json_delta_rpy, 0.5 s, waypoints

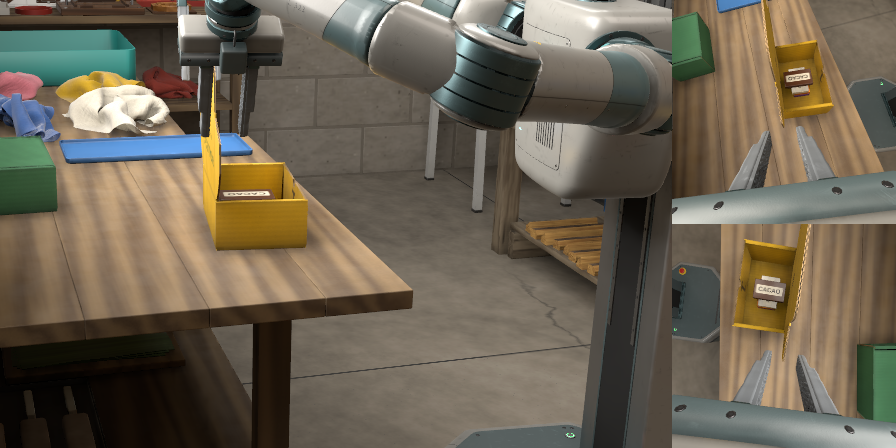R 652 -171 217, 1 18 -98, 100 -1 1, 40. L 652 173 209, 0 -48 -88, -100 0 0, 40. Base. Camera 816 1655 549, -20 -93 -30, -98 20 3

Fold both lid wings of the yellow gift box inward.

{"right": {"position": {"x": -0.1, "y": 7.7, "z": -38.1}, "rotation": {"roll": 0.3, "pitch": -0.6, "yaw": 0.6}, "grip": 0.17}, "left": {"position": {"x": 1.0, "y": -24.2, "z": -49.9}, "rotation": {"roll": 0.4, "pitch": -0.5, "yaw": -0.5}, "grip": 0.18}}
